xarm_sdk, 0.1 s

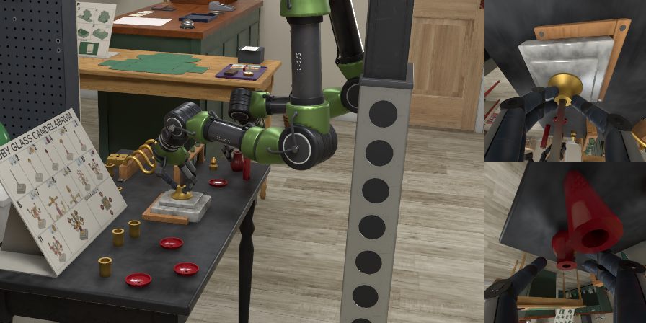R 316 -367 797, 37 -37 -85, 71 71 0, 54, tips 0 -36 145, 12 34 146, -12 34 146. L 390 10 816, -13 -40 -91, 98 -17 -7, 17, tips 0 16 144, 12 -17 145, -12 -18 145. Base. Camera -137 1735 1491, 19 -93 -32, -98 -22 3
right.set_servo_cartesian([316.2, -367.2, 796.9, -179.8, 31.5, 135.2])
right.set_gripper_position(362)
right.move_thumb(0.0, -36.3, 145.4)
right.move_index(11.5, 34.5, 146.4)
right.move_middle(-11.5, 34.5, 146.4)
left.set_servo_cartesian([390.4, 10.1, 816.1, -175.6, 24.3, 81.9])
left.set_gripper_position(113)
left.move_thumb(0.0, 16.2, 143.6)
left.move_index(11.5, -17.1, 145.5)
left.move_middle(-11.5, -18.2, 145.5)
base.move(0.0, 0.0, 0.0)

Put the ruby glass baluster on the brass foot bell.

right.set_servo_cartesian([315.9, -366.9, 772.7, -179.9, 31.4, 135.2])
right.set_gripper_position(360)
right.move_thumb(0.0, -35.8, 145.9)
right.move_index(11.5, 34.8, 146.4)
right.move_middle(-11.5, 34.8, 146.4)
left.set_servo_cartesian([390.4, 10.1, 815.4, -175.6, 24.3, 81.9])
left.set_gripper_position(12)
left.move_thumb(0.0, 0.9, 137.5)
left.move_index(11.5, -3.3, 139.9)
left.move_middle(-11.5, -1.8, 138.9)
